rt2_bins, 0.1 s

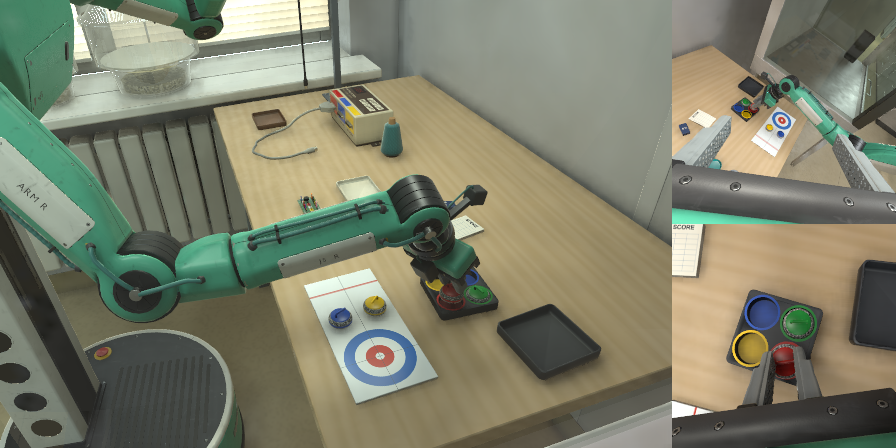R 741 -292 60, 40 23 -89, 52 -85 1, 21. L 528 76 503, 35 -82 -46, -83 -50 26, 110. Camera 476 -895 623, 10 82 -57, 99 -16 -5

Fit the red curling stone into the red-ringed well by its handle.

0 128 128 126 128 128 128 254 128 128 128 128 128 128 0
